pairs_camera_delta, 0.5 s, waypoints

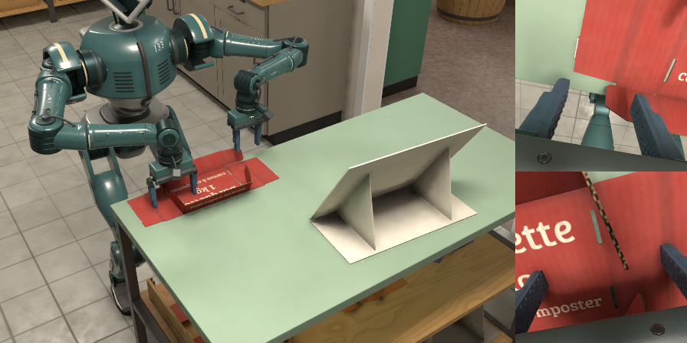R -234 71 1729, 1 82 57, -86 30 -42, 109. L -31 -83 1865, -1 82 57, -84 30 -44, 60. Base. Camera 1862, 0 -82 -57

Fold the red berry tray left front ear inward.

R: position x=-1 y=+6 z=+3 rotation rx=+0.0 ry=-0.1 rz=+0.3 grip=+1 | L: position x=-13 y=+14 z=+26 rotation rx=+0.5 ry=-0.1 rz=+0.1
